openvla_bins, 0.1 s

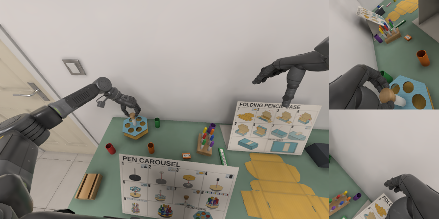R 335 -59 378, 0 69 72, -17 -71 68, 96, tips 15 -12 123, 21 106 124, 4 106 125, -13 107 122, -28 104 102. L -189 30 691, 0 69 72, -100 4 -3, 24, tips 18 -28 124, 23 -67 125, 5 -66 125, -10 -43 56, -22 -42 51. Base. Head 5 46. Camera 690, 0 -69 -72

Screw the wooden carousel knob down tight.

128 128 128 128 128 128 255 128 128 128 128 128 128 128 128 128 128 128 128 128 128 128 128 128 128 128 139 138 24 128 128 128 128 128 128 128 128 128 128 128 128 128 128 128 128 128 128 128 128
